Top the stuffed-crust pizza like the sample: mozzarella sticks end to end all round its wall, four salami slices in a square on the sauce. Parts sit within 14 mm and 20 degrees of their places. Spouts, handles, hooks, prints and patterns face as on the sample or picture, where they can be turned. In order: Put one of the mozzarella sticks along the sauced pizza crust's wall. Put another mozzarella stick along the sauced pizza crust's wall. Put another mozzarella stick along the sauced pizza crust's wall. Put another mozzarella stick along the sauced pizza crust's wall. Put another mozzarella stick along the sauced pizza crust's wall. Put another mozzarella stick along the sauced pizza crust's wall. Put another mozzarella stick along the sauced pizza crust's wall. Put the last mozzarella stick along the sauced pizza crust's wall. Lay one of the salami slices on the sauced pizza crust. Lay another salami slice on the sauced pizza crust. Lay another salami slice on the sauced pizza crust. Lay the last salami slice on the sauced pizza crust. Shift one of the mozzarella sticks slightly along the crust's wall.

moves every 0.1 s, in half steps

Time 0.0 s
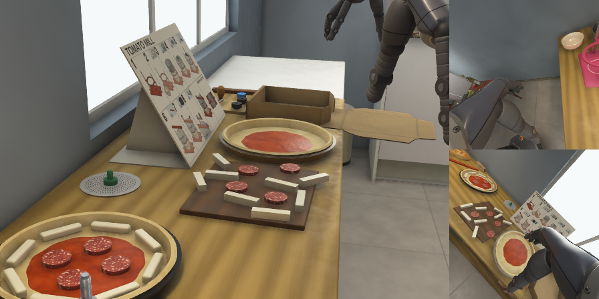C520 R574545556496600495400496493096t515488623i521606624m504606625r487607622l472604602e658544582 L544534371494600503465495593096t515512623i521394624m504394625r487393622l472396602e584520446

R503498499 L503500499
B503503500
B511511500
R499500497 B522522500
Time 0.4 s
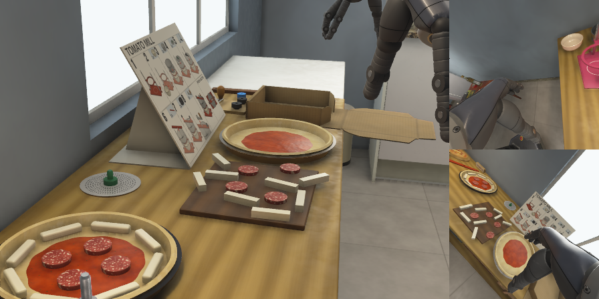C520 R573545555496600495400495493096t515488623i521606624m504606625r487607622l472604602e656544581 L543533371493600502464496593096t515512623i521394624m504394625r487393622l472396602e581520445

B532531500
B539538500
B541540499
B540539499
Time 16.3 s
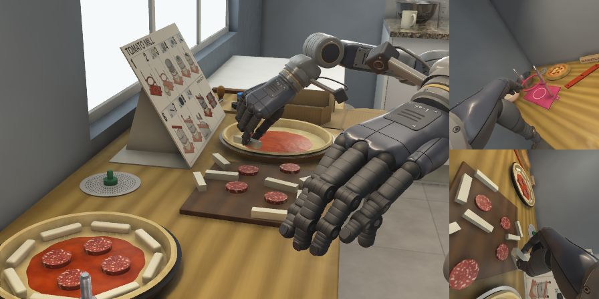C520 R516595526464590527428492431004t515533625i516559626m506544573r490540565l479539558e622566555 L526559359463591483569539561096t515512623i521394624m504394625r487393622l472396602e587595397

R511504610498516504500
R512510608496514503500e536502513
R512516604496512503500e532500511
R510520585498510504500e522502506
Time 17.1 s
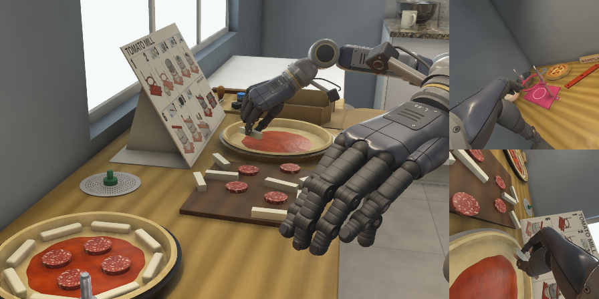C520 R519601556465589529420488441004t515533625i516559626m506544573r490540565l479539558e633568558 L526559359463591483569539561096t515512623i521394624m504394625r487393622l472396602e587595397

R502498496500500500500
hold
hold
R495498493
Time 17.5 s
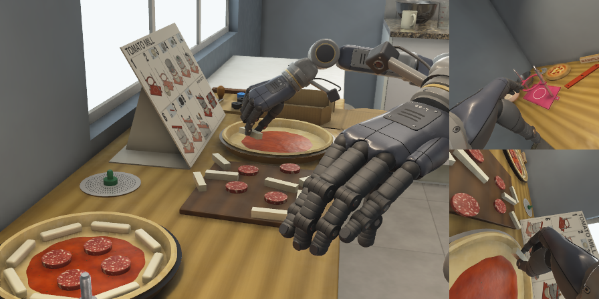C520 R519601556465589529420488441004t515533625i516559626m506544573r490540565l479539558e633568558 L526559359463591483569539561096t515512623i521394624m504394625r487393622l472396602e587595397

R489502486
R492522489
R500542496
R503542499
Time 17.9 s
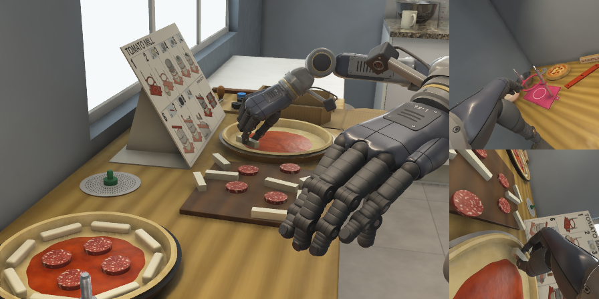C520 R517607554465589529420488441004t515533625i516559626m506544573r490540565l479539558e631569556 L526559359463591483569539561096t515512623i521394624m504394625r487393622l472396602e587595397

R503528499
R503514499
R501504498
hold
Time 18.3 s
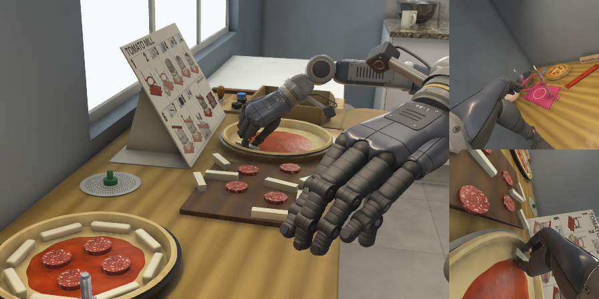C520 R517609554465589529420488441004t514533624i516559626m506544573r490540565l479539558e631571555 L526559359463591483569539561096t515512623i521394624m504394625r487393622l472396602e587595397

hold
hold
Rt501502500i500498499
R502500501t501498500i499503499m500500501r500500501l500500501
Rt501496500i499506499m500500502
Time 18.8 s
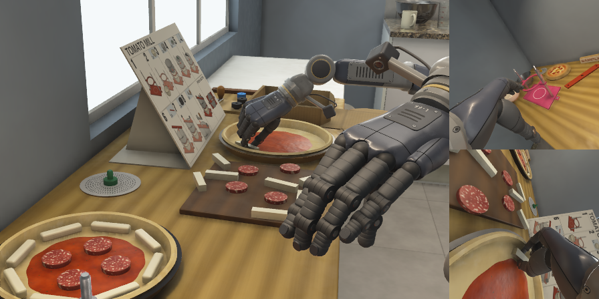C520 R517609554465589529420488441004t514533625i516560626m506544573r491540565l479539559e631571555 L526559359463591483569539561096t515512623i521394624m504394625r487393622l472396602e587595397

Rt501495500
R503498499t502494500i500506500
Rt502494500
Ri499505501
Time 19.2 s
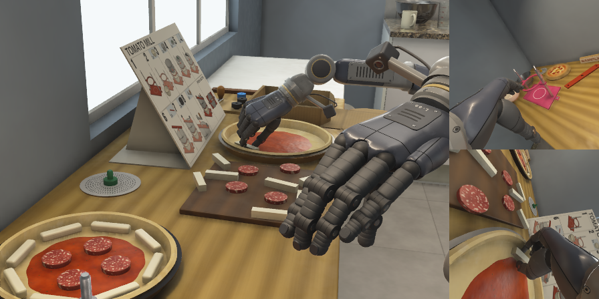C520 R517609554465589529420488441010t515529624i516564625m506544575r491540566l479539559e631571555 L526559359463591483569539561096t515512623i521394624m504394625r487393622l472396602e587595397

Rt501496501i499505501
R501500498
Rt501501500i500498499m500500499
Rt501507499i501493498m500500497r500500498l500500498
Rt501509498i501491498r500500497
R503496499t501509498i501493498l501500498
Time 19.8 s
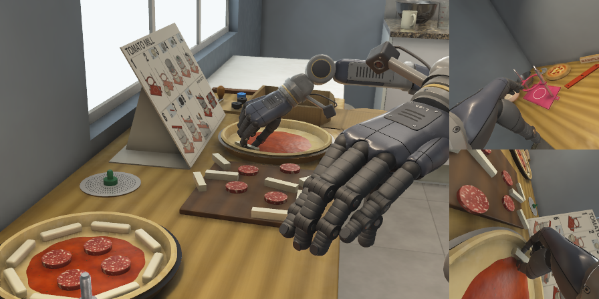C520 R517609554465589529420488441007t515531624i516561624m506544573r491540565l479539558e631571555 L526559359463591483569539561096t515512623i521394624m504394625r487393622l472396602e587595397

R503476499t500502499i500498499r500500499
R500450496500496500500t500496501i500503501m500500501r500500502l500500501e494476517
R494436475501486498500t500493501i499507501m500500502l500500502e482466520
R488436447504476497500t500493501e469464514
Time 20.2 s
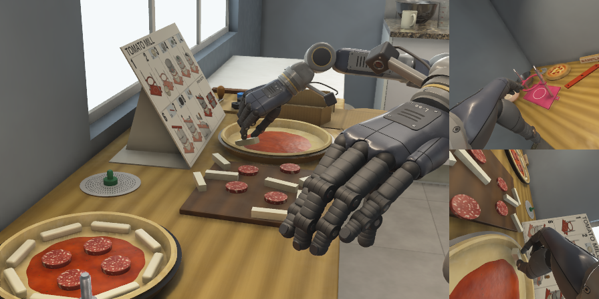C520 R517603553465589528422488439006t515532623i516562624m506544572r491540564l479539558e630567557 L526559359463591483569539561096t515512623i521394624m504394625r487393622l472396602e587595397

R482454431504468497500t500496501r499500502e460470505
R480476426504466497500i500502501m500500501l500500501
R479492428506464496500
R481498429506464496500
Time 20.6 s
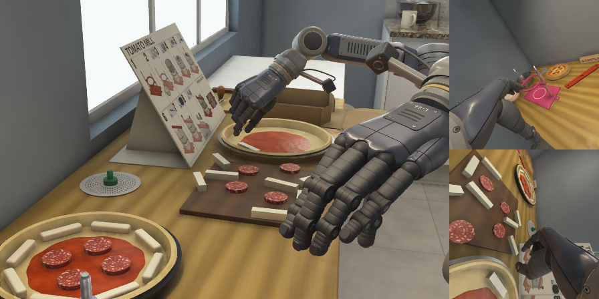C520 R512595536461589521441493419014t515526625i515568626m507544574r490540566l479539560e621562557 L526559359463591483569539561096t515512623i521394624m504394625r487393622l472396602e587595397

R483502430505466498500
R481506429505466498500
R480512426504466497500e447486472
R479518423504468497500e449486469
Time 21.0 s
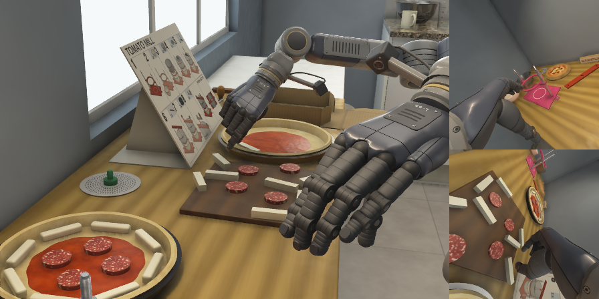C520 R507596520458590514464497407014t515527625i515568626m507544574r490540566l479539560e610559552 L526559359463591482569539561096t515512623i521394624m504394625r487393622l472396602e587595397

R483524434505474498500e458494468
R488524452503482499500e468498474
R496512476e485502484
R501502494
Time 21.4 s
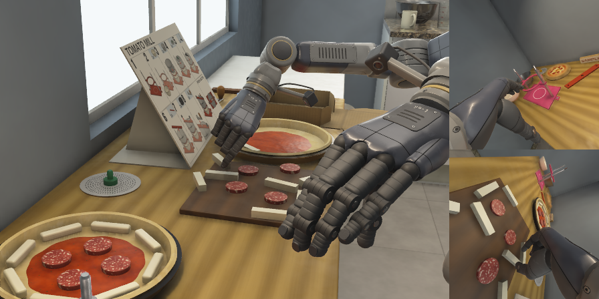C520 R504601509457590510478500403014t515527625i515568626m507544574r490540566l479539560e603558547 L526560358463591483569539561096t515512623i521394624m504394625r487393622l472396602e587595397

hold
hold
R496520503
R492540503
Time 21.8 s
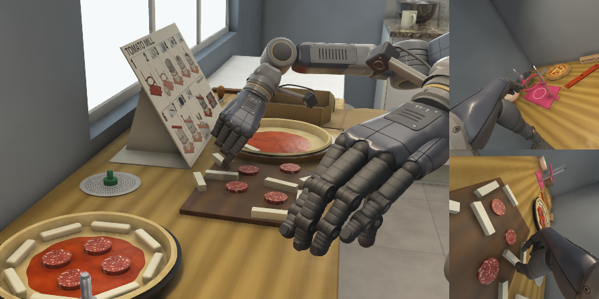C520 R504601509457590510477500403014t515527625i515568626m507544574r490540566l479539560e603559546 L526559359463591483569539561096t515512623i521394624m504394625r487393622l472396602e587595397

R495540502
R499528502502500501500
R502514501
hold
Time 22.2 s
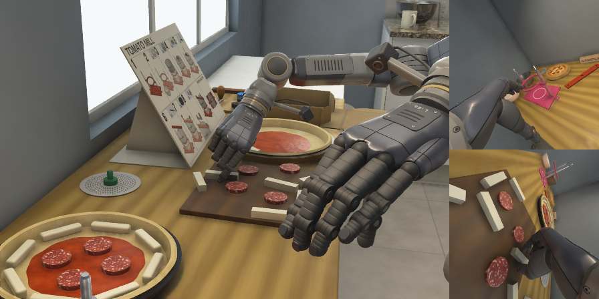C520 R502609510457590510477500403014t515527625i515568626m507544574r490540566l479539560e603562544 L526559359463591483569539561096t515512623i521394624m504394625r487393622l472396602e587595397

hold
hold
Rt500505500i500494500
Rt500506500
Rt500506500i500493500
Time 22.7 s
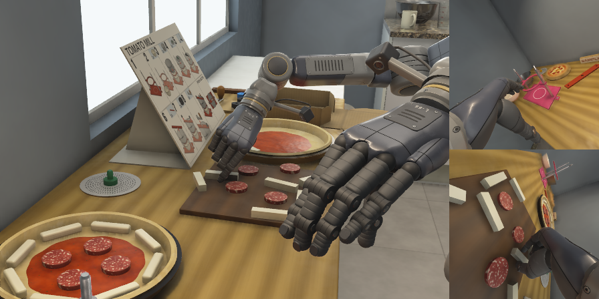C520 R503609510457590510478500403010t515530625i515565626m507544574r490540566l479539560e603562544 L526560359463591483569539561096t515512623i521394624m504394625r487393622l472396602e587595397

Rt500505500i501493500
Rt500502500i501495499r500500499
Rt500502499i501495498m500500499l500500499
Rt500503499i501495498
